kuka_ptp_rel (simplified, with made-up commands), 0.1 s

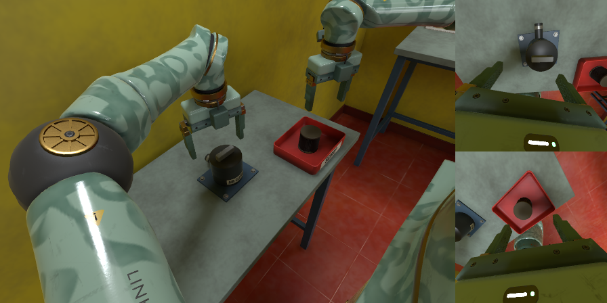R joints 125 73 -109 117 -117 111 -150, 428 -360 161, -1 1 -100, -40 -91 0, 85. L joints 115 -6 -104 65 -101 99 -158, 525 -72 156, 1 0 -100, -27 -96 0, 110. Torso joints 264. Camera 183 178 551, 55 -44 -71, -69 -72 -8

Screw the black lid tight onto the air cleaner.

R: PTP_REL {A1 0.01, A2 0.07, A3 0.00, A4 0.06, A5 -0.02, A6 0.00, A7 0.00}
L: PTP_REL {A1 0.95, A2 3.52, A3 0.25, A4 4.89, A5 -0.01, A6 -0.13, A7 1.35}
L: GRIP(110.0)
